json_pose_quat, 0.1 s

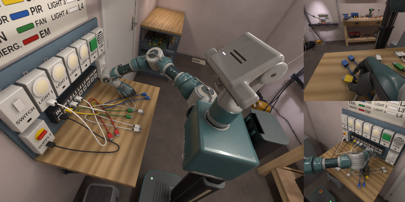R 434 -434 34, -22 -55 -80, -92 39 -1, 14, tips 15 27 124, 15 68 125, 6 44 74, -10 40 66, -22 39 59. Base. Camera 253 312 738, 3 -71 -71, -97 -19 15
{"arm": {"position": [0.434, -0.434, 0.034], "rotation": [0.259, 0.522, -0.793, 0.178], "gripper": 0.014, "thumb": [0.015, 0.027, 0.124], "index": [0.015, 0.068, 0.125], "middle": [0.006, 0.044, 0.074], "ring": [-0.010, 0.040, 0.066], "little": [-0.022, 0.039, 0.059]}, "base": [0.000, 0.000, 0.000]}

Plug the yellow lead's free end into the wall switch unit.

{"arm": {"position": [0.433, -0.439, 0.021], "rotation": [0.250, 0.527, -0.794, 0.172], "thumb": [0.014, 0.027, 0.124], "ring": [-0.010, 0.040, 0.065], "little": [-0.021, 0.039, 0.059]}}
